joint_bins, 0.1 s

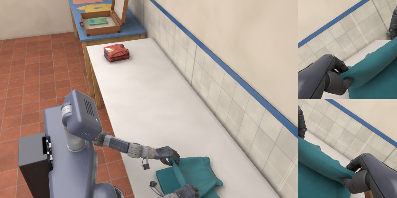R joints 73 48 -112 124 -11 -52 67, 485 -124 108, 51 16 -84, 84 9 53, 4, tips 17 43 122, 21 62 125, 4 61 125, -13 56 122, -27 58 110. L joints 61 36 -104 120 -13 -56 58, 491 65 107, 50 -19 -84, -84 12 -53, 3, tips 16 -42 122, 20 -61 125, 4 -61 125, -12 -60 121, -27 -58 109. Torso joints 541. Base. Camera 44 -695 1226, 29 73 -62, 94 -35 1

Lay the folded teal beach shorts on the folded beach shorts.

137 125 117 129 117 132 131 0 128 128 128 128 128 128 128 128 128 128 128 128 128 128 128 138 126 115 130 118 132 133 0 128 128 128 128 128 128 128 128 128 128 128 128 128 128 128 128 128 128 128
